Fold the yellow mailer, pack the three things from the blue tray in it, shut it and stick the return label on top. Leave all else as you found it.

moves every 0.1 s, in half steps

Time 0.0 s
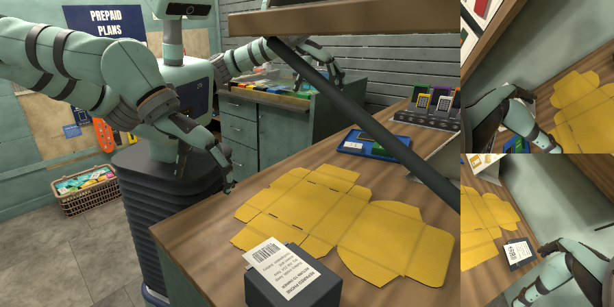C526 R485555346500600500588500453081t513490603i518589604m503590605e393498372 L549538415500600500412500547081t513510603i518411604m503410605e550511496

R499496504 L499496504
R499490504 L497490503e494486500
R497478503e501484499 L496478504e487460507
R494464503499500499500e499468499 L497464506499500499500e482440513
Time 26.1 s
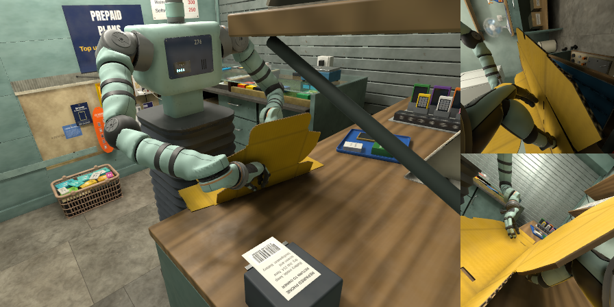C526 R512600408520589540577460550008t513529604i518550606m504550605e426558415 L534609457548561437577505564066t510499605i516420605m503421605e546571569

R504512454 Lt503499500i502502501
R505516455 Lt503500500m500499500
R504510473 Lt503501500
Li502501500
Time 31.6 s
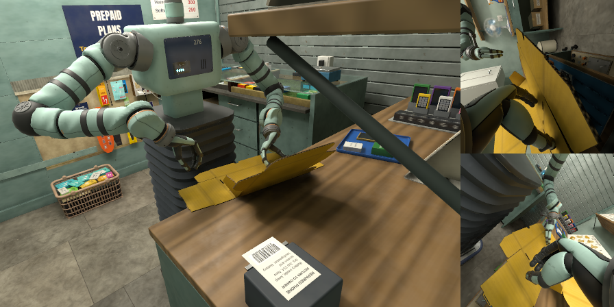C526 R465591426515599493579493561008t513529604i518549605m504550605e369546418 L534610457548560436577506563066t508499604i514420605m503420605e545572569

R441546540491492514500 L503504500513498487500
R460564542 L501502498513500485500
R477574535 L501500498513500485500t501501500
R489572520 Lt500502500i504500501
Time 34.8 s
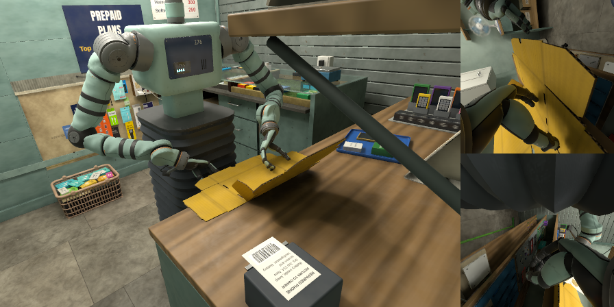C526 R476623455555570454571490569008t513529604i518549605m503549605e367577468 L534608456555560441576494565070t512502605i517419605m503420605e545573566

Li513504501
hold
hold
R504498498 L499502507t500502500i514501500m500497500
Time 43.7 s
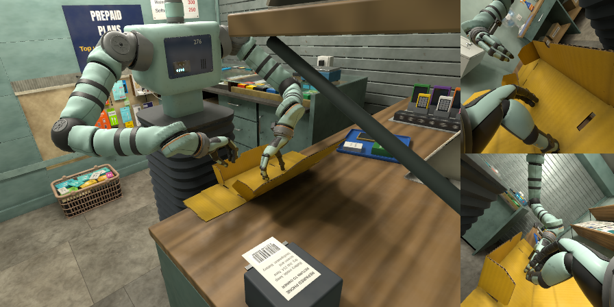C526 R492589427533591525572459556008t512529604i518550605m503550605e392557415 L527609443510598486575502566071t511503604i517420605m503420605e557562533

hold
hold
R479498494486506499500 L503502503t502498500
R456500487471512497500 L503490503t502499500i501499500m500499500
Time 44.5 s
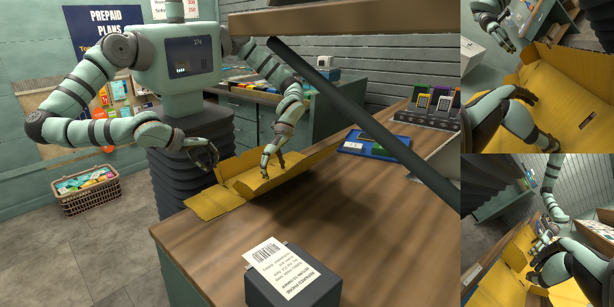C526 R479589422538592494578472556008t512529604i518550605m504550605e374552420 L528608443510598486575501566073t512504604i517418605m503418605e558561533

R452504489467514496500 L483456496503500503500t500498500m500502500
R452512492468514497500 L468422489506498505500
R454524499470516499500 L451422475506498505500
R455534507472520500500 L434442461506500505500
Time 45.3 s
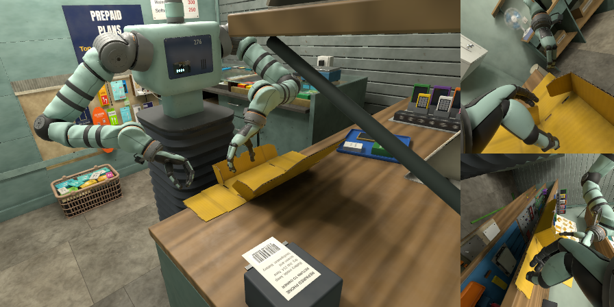C526 R458604420530575441592494539008t512529604i518549605m504550605e355562452 L500592425505600494575500566069t513502604i518420605m503419605e550555509

R476576511476518501500e508546610 L444542462
R493586502482514500500 L468574479500500500500
R521568478486508501500 L488584493
R540538455 L500574500
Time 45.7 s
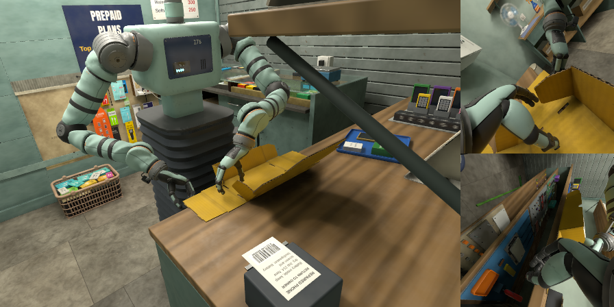C526 R458619417524567430595499532008t512529604i518549605m504550605e360572467 L493607421504600495575500566069t513502604i518420605m503419605e540560503

R519502458501498496500 L503544503
R489472473506494492500
R485458480510488485500m499500500 L502512504
R495454483515482479500 Li500500501
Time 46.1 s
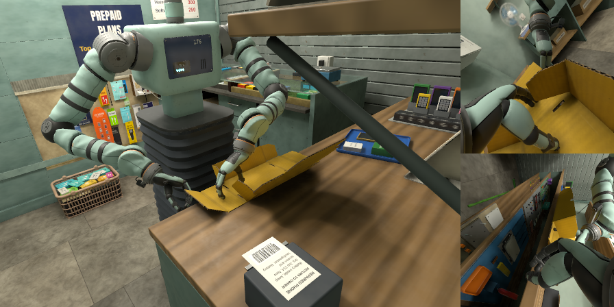C526 R458615411532568434593492537008t512529604i518549605m504549605e357566455 L493609421504600494575501566070t512502604i517420605m503420605e538562504

R509454486517480475500 Li501500501
R520456488515480476500 Lt501499501i501499501
R531458494513482477500 Lt501498501
R539460503511484480500
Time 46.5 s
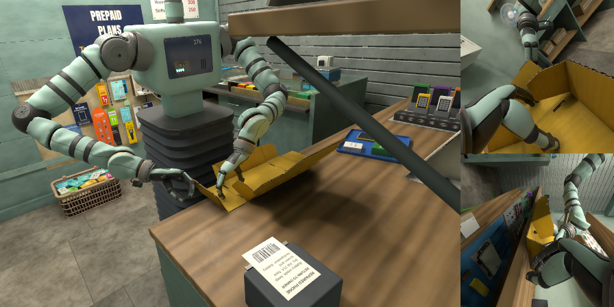C526 R463605410555566449582470549008t512529604i518549605m503549605e356550433 L493609421504600494575501566069t512502605i517421606m503420605e538562504

R544466513508486484500 Lt501498500
R543472520507490488500 Lt501496501i501500500m500502500
R526482516m500502501 Lt501491501i500504500m500503500
R505494504500500500500 Lt501486501i500507501m500505500
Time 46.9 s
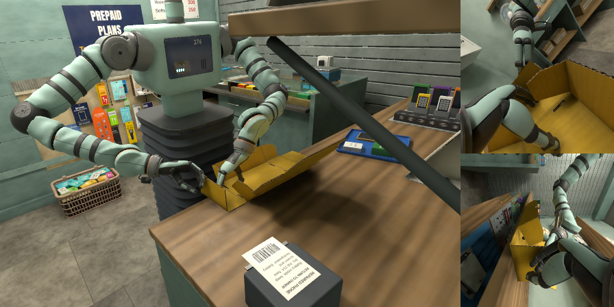C526 R470600413562564454577463552008t512529604i518549605m503550605e361548427 L493609421504600494575501566068t512502605i517421606m503421605e538562504

R478510492496506507500
R457524486493512515500 Lt501488501i500506501m500502500
R457532493492516519500 Lt501491500i500505500
R463534501489518522500 Lt501494500i500504500m500498500
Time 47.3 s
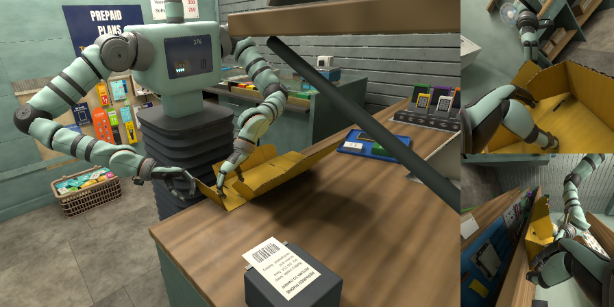C526 R461606410550568446585474546008t512529604i518549605m503550606e356551435 L493609421504600494575501566066t512501605i517420606m503424605e538562504

R470536509485518524500 Lt501495500i501503500
R475536515485520524500e500574611 Lt501496500i501502500m500497500
R484520510490514515500e504552581 Lt501497500
Rm500499499e503520534 Lt501498500i500501500
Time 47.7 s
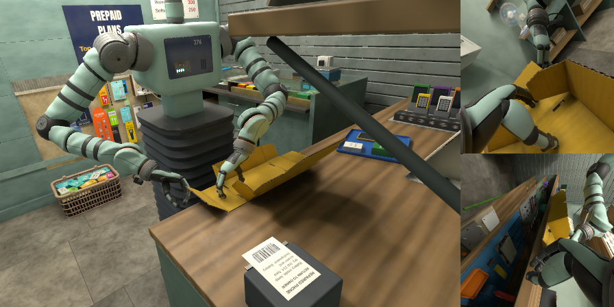C526 R456612412535568436592489538009t512529604i518549605m503551606e355563453 L493609421504600494575501567066t512501604i517420605m503423605e538562504

R500500500 Lt501499501
hold
R499498502 L503510503m500497501
R490498515499504504500 L503498503t501500500i501500500
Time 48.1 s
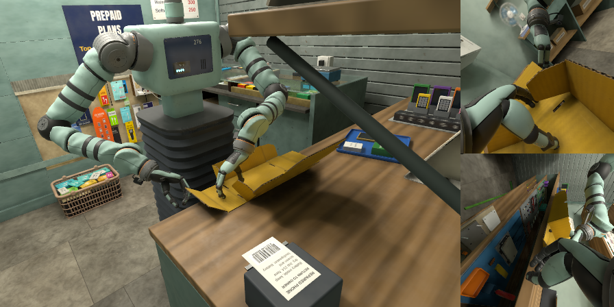C526 R456612413534568435592490538008t512529604i518549605m503550605e355564455 L493609421505600494575500566067t512501605i517420605m503422605e538562504

R482496529496504507500 L503478503
R484500536495504506500 L504442501m500498500
R492506538495506506500 L509416505t500501500i500499500
R508514535496504505500 L526424522498500499500
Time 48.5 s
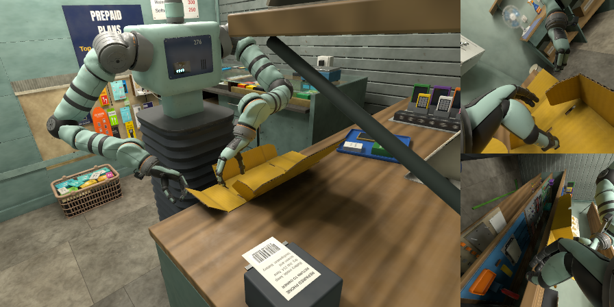C526 R453614420528568432594495534008t512529604i518549605m503550605e354567467 L495596421505600494575500566069t513501605i518420605m503420605e542557503

R520522526497502503500 L548446536497500497500
R526524522497502503500 L567470547494500498500
R529524521497502503500 L577490555495500496500
R529524518497502503500 L580498557495500496500
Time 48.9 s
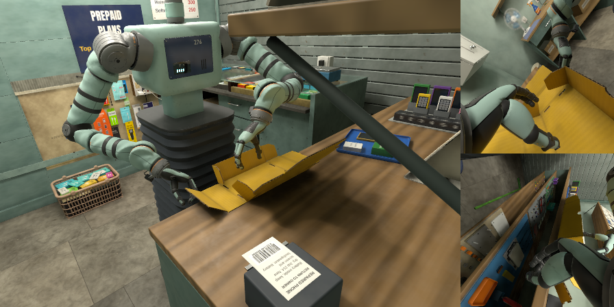C526 R459620424526567431594498533008t512529604i518549605m503550605e361573474 L510591432508599490575501567069t513502605i518420605m503420605e554555514

R530522511497502503500 L578500559495500496500e539502576
R530516498499502502500 L575506556495500496500
R530508486499502502500 L570522550497500495500
R527502476 L547552531
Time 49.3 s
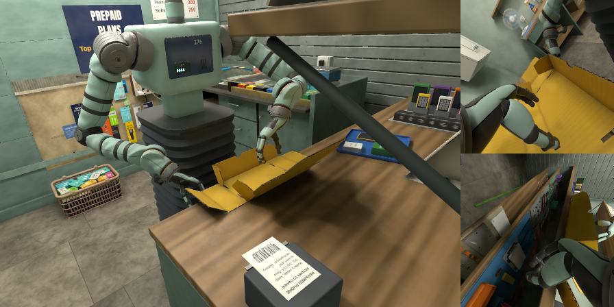C526 R466623422524567429595500531008t512529604i518549605m503550605e369578475 L526595442511598486575501567069t513502605i518420605m503420605e561556530

R523492472 L522576511
R505474475501498498500 L507576501500500500500
R488456483505496494500t500497500i500504500m500504500 L501562498
R488448493511492486500t500494500i500506500m500506500 L498534499
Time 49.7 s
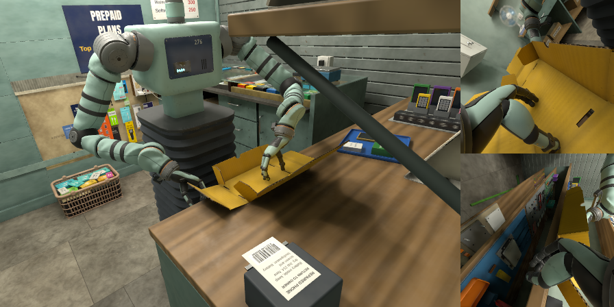C526 R467618418526568431594498533009t512528604i518550605m503550605e368578468 L528609442510599486575502567070t513503604i517419605m503420605e557562533

R497446500519488480500m500506500 L499514504
R513448500522484476500m500505500 L502514504t501498500
R525450497522480476500t501498500i500502500m500505501 Li502501501
R535456495521480478500t501493500i500507500m500511500
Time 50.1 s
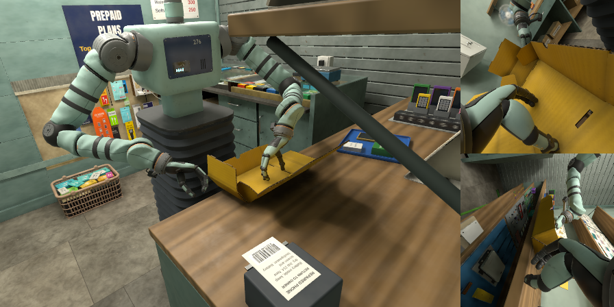C526 R470606418547571448587475543020t512523604i518556605m504556605e361567450 L528609442511598486574502567071t511503604i516419605m503420605e557562533

R541462494521480478500m500511500 Lt503498501i503501501
R545468493521478478500t500495500m500510500 Lt503497501
R547474490518480481500 Li503501500
R544474490511484486500t500495500i500504500m500508500 Li504501500
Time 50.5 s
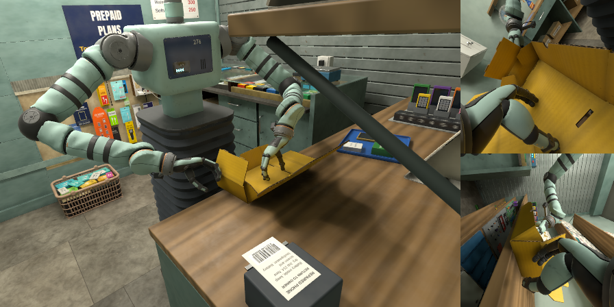C526 R480600417564568465574456550034t513517604i518561605m504566605e368551423 L528609442511598486574502567071t512503604i517420605m503420605e557562533

R539470496508486491500t500496500m500506500
R538466500508488491500t500492500i500510500m500505500 Lt503496501
R539466503510492488500t500497500i500508500m500498500
R542472506511496486500t500493500i500514500m500501500 Li503502501
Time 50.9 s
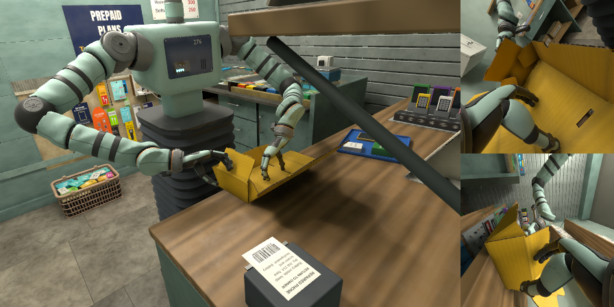C526 R489593417572564475566446552045t513511604i517567605m504570605e378542412 L528609442511598486574501567071t513503604i518419605m503420605e557562533

R545480505511498486500i500512500 Lt502495501
R546490510510498488500i500511500
R544500513508500491500i501506500 Lt502495500i503502500
R526502509 Lt501497500i502501500
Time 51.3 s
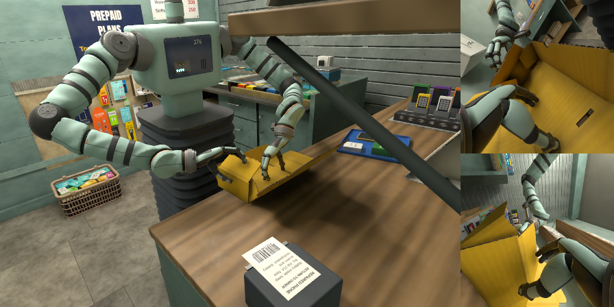C526 R497592419578560480561437548055t513507604i517578605m503572605e385546410 L528609442511598486574502567070t513502605i518419605m503420605e557562533

Ri501500500 Lt500494501i500503501m500502500
R502498501i501498500 Lt500489501i500507501m500503500
Ri501497500 Lt500492501i500506501m500502500
R502498501i501496500 L500512503t501493501i501505500
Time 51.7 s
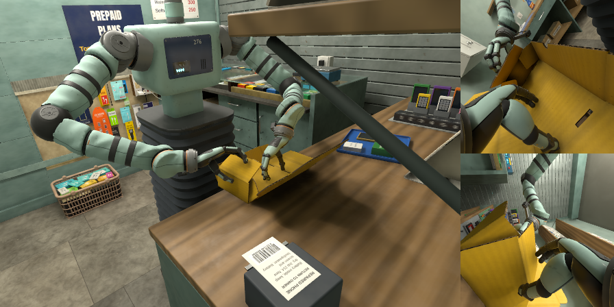C526 R498592419578559479561437548056t513506604i518577605m503572605e386547410 L528609442511598486574502567069t512502604i516419605m503422605e557562533

Ri501496501e504494495 L500500503t501495501i501503501m500499500
Ri500495501 L500482503499500502500t501496500i501503500m500501500
Ri500495501 L496456507492492509500t501494501i501504501m500502500
Ri500495500 L493438515488482518500t501484500i500510500m500507499e505504538
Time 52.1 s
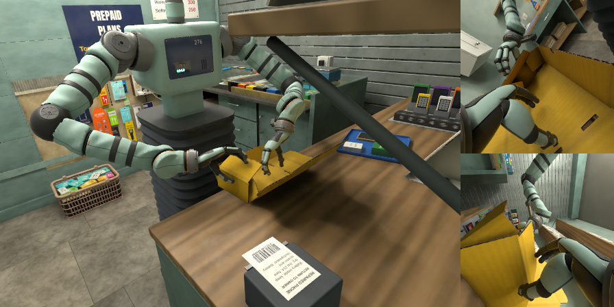C526 R499592419578559480561437548054t513506604i518574606m503572605e386546410 L527603443507598483571507570061t512497605i517423606m503423605e558561535

Ri500495500 L490432518485476521500t502473498i500518500m500511499
L488434518484476523500t500501500i500499500m500500501
L485444516484478523500t500512499i500493499m500495500
L480456512484476523500m500493500
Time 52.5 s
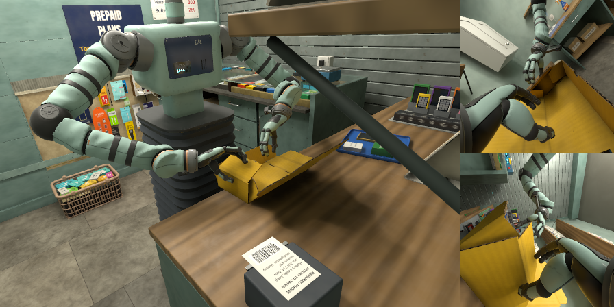C526 R499592419578559479561437548053t513506604i517571605m503572605e386546410 L524590446494596472554527580054t513492605i517426606m503425605e558563545

L472468508484476523500
L465478508484476523500m500499500
L460486508484476523500
L458492507484478520500
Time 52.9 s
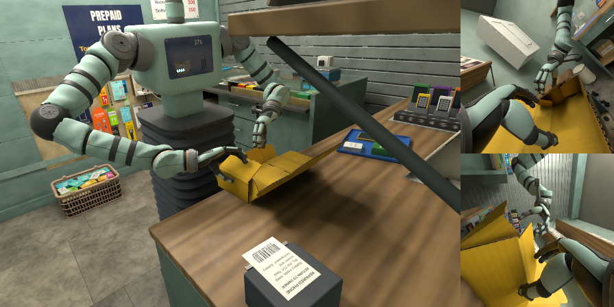C526 R499592419578559479561437548053t513506604i518571605m503572605e386546410 L516586447484590459533544583062t513498604i517423605m503423605e549572552

L458492507484478520500
Ri501499500 L458494507484476523500
L459494506484476523500
L458494507484476520500
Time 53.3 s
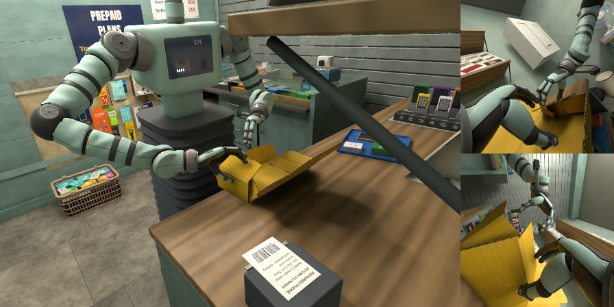C526 R499592419578559479561437548053t513506604i518572605m503572605e386546410 L508585447479582447512556582062t513498604i517423605m503423605e530583559

L458494507484476520500
L458496507485478521500
L455502505485478521500
L453510498484478520500
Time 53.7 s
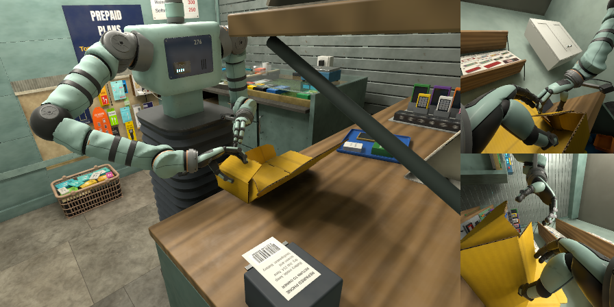C526 R499592419578559479561437548053t513506604i518572605m503572605e386546410 L497585448477570432485566573062t513498604i517423605m503423605e505588565

L459526490489484514500
L470538483495492506500
L490528481497496503500
L507512485
